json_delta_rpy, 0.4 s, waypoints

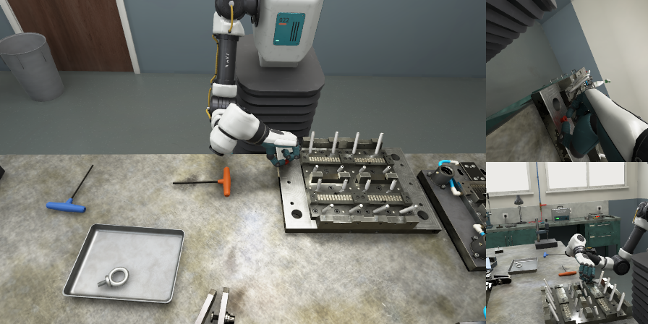R 453 -19 29, 31 33 -89, -35 91 22, 1, tips 18 34 106, 18 58 107, 6 43 69, -10 41 61, -21 41 55. Camera 1022 -208 686, -66 6 -75, 5 100 5

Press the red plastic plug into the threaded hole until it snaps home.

{"arm": {"position": {"x": 0.0, "y": -0.6, "z": -1.5}, "rotation": {"roll": -0.2, "pitch": -0.1, "yaw": 0.0}, "grip": 0.00, "thumb": {"thumb_x": 0.1, "thumb_y": 0.3, "thumb_z": 0.6}, "index": {"index_x": -0.1, "index_y": -2.5, "index_z": -0.9}, "middle": {"middle_x": 0.0, "middle_y": 0.1, "middle_z": 0.0}, "ring": {"ring_x": -0.1, "ring_y": 0.1, "ring_z": -0.2}, "little": {"little_x": 0.3, "little_y": 0.0, "little_z": -0.1}}}
